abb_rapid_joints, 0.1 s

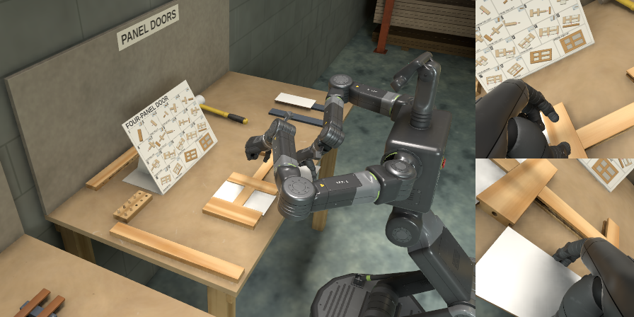R joints 94 15 -99 121 55 -92 107, 379 15 22, -7 -2 -100, 100 -1 -7, 87, tips 14 -4 125, 24 98 126, 6 98 125, -10 43 56, -22 42 51. L joints 96 49 -85 112 66 -67 73, 514 125 134, 1 -29 -96, -100 1 -1, 17, tips 15 -24 124, 15 -69 125, 6 -43 74, -10 -41 66, -22 -39 59. Torso joints 270. Base. Camera -36 1428 1100, 36 -74 -57, -89 -45 1
T_ROB_R: MoveAbsJ [94.4,15.3,-99.5,120.7,54.8,-92.2,107.3], vmax, fine, tool0;
T_ROB_R: g_MoveTo 86.5;
T_ROB_R: Set_thumb [14.5,-3.8,124.6];
T_ROB_R: Set_index [23.8,97.6,125.7];
T_ROB_R: Set_middle [6.4,97.9,125.3];
T_ROB_R: Set_ring [-10.3,42.6,55.6];
T_ROB_R: Set_little [-21.7,41.6,51.2];
T_ROB_L: MoveAbsJ [96.4,48.9,-84.8,112.5,65.9,-66.7,73.3], vmax, fine, tool0;
T_ROB_L: g_MoveTo 16.6;
T_ROB_L: Set_thumb [14.6,-24.4,124.2];
T_ROB_L: Set_index [15.2,-69.1,124.9];
T_ROB_L: Set_middle [5.8,-43.0,73.9];
T_ROB_L: Set_ring [-9.7,-40.6,65.5];
T_ROB_L: Set_little [-21.7,-38.9,59.2];
Set_torso [270.1];
Set_base [0.0,0.0,0.0];

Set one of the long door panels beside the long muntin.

T_ROB_R: MoveAbsJ [94.0,16.1,-98.0,118.1,58.6,-90.4,103.8], vmax, fine, tool0;
T_ROB_R: g_MoveTo 71.5;
T_ROB_R: Set_thumb [15.1,10.2,126.4];
T_ROB_R: Set_index [23.6,91.7,126.8];
T_ROB_R: Set_middle [6.3,90.4,125.4];
T_ROB_R: Set_ring [-10.7,42.2,55.9];
T_ROB_R: Set_little [-21.3,41.5,51.3];
T_ROB_L: g_MoveTo 16.4;
T_ROB_L: Set_thumb [14.7,-24.2,124.3];
T_ROB_L: Set_index [15.1,-68.9,124.8];
T_ROB_L: Set_middle [5.7,-43.2,74.2];
T_ROB_L: Set_ring [-9.7,-40.6,65.6];
T_ROB_L: Set_little [-21.4,-38.9,59.1];
